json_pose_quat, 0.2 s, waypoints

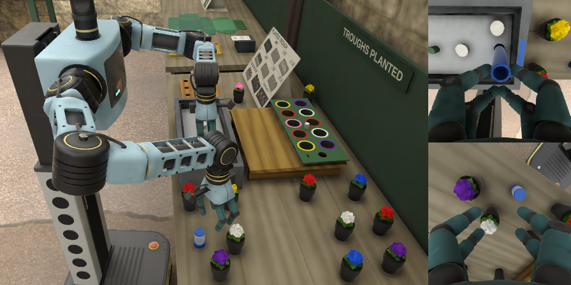R 422 -327 152, 0 1 -100, -62 79 1, 48, tips 19 -33 131, 19 32 131, -19 32 131, -19 -32 131. L 382 -23 194, 0 0 -100, 15 -99 0, 21, tips 19 20 130, 19 -17 131, -19 -7 131, -19 4 131. Base. Camera 412 -983 862, 0 81 -59, 100 2 2
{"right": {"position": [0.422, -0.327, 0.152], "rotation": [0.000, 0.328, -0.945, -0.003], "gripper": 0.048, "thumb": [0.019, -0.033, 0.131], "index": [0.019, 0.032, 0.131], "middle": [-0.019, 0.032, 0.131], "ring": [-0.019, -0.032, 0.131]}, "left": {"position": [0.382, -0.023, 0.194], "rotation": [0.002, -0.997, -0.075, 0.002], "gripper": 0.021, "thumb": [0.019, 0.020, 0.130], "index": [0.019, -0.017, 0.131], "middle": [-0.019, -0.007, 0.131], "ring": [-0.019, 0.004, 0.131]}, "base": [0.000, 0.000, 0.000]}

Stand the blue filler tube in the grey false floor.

{"right": {"gripper": 0.049, "index": [0.019, 0.033, 0.132], "middle": [-0.019, 0.033, 0.132], "ring": [-0.019, -0.033, 0.132]}, "left": {"position": [0.382, -0.025, 0.191], "rotation": [-0.001, -0.997, -0.074, 0.001], "gripper": 0.006, "thumb": [0.019, 0.012, 0.128], "index": [0.019, -0.004, 0.126], "middle": [-0.019, 0.006, 0.124], "ring": [-0.019, -0.007, 0.124]}}
